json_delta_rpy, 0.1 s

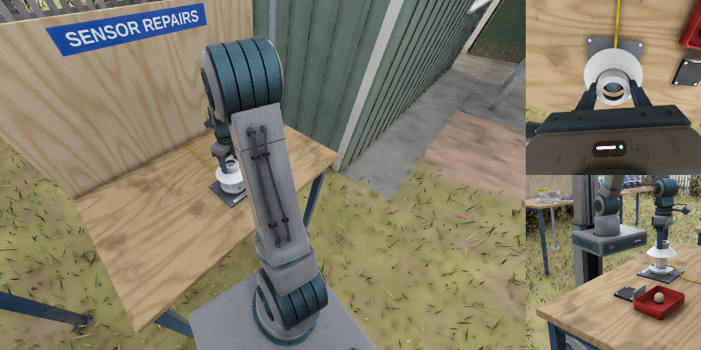R 529 -83 134, 0 0 -100, 39 -92 0, 58. Base. Camera -9 109 695, 57 -35 -74, -53 -85 0

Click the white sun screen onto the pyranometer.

{"arm": {"position": {"x": 0.1, "y": 0.1, "z": -2.3}, "grip": 0.39}}
